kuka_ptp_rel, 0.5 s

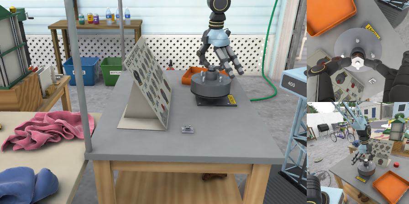R joints 49 9 19 128 -7 44 -131, 456 -242 158, -1 -3 -100, -28 96 -2, 30, tips 0 -29 158, 30 125 157, 0 25 161, -30 125 157. Torso joints 449. Base. Camera 1135 708 555, -35 -83 -44, -92 39 -1

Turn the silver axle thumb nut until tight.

PTP_REL {A1 -1.89, A2 -0.02, A3 -1.98, A4 -0.08, A5 0.44, A6 0.22, A7 14.57}
GRIP(11.2)
SET_thumb({thumb_x 0.0, thumb_y 13.2, thumb_z -5.3})
SET_index({index_x 0.0, index_y -12.9, index_z 10.8})
SET_middle({middle_x 0.0, middle_y -19.4, middle_z -9.7})
SET_ring({ring_x 0.0, ring_y -12.7, ring_z 9.7})
